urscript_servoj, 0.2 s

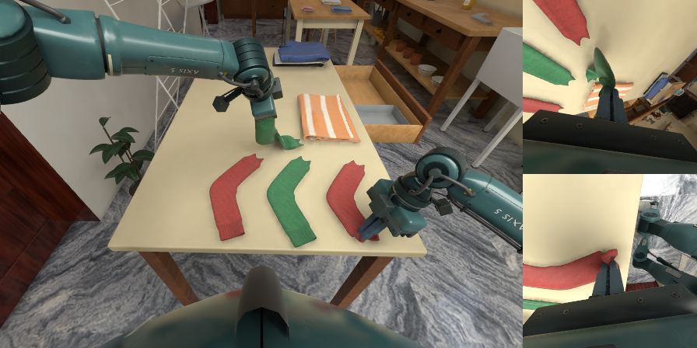R joints 29 56 -37 113 -102 88 -58, 382 -236 168, -5 32 -95, -99 -15 0, 3. L joints 107 10 -115 76 -105 49 -4, 639 -15 332, 62 -18 -76, 78 19 60, 3. Torso joints 378. Base. Head 0 46. Camera 109 0 638, 70 0 -72, 0 -100 0
servoj([0.4998, 0.9810, -0.6433, 1.9711, -1.7816, 1.5390, -1.0140]) # right
rq_move(248) # right
servoj([1.8661, 0.1705, -2.0011, 1.3337, -1.8257, 0.8519, -0.0732]) # left
rq_move(249) # left
set_torso([0.378])
set_base([0.000, 0.000, 0.0000])
set_head([0.0012, 0.7996])

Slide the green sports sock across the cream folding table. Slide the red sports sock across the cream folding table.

servoj([0.4981, 0.9792, -0.6458, 1.9682, -1.7847, 1.5374, -1.0149]) # right
rq_move(253) # right
servoj([1.8702, 0.1810, -2.0015, 1.3605, -1.8286, 0.8579, -0.0586]) # left
rq_move(255) # left
set_head([0.0031, 0.7988])
